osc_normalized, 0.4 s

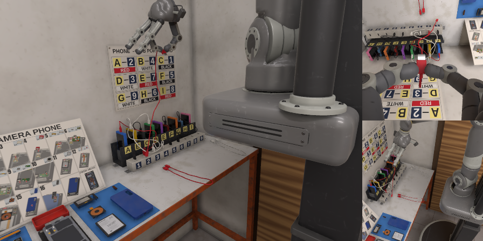R 517 -58 1295, 22 -3 -97, 13 99 0, 8, tips 0 -18 159, 30 120 161, 0 13 161, -30 126 155. Base. Camera -153 535 1267, 68 -68 -27, -72 -70 -4

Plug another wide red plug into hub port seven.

[0.071, -0.358, -0.045, -0.008, -0.042, -0.175, 1.00, 0.000, 0.000, 0.000, 0.000, 0.000, 0.000, 0.000, 0.000, 0.000, 0.000, 0.000, 0.000, 0.000, 0.000, 0.000]
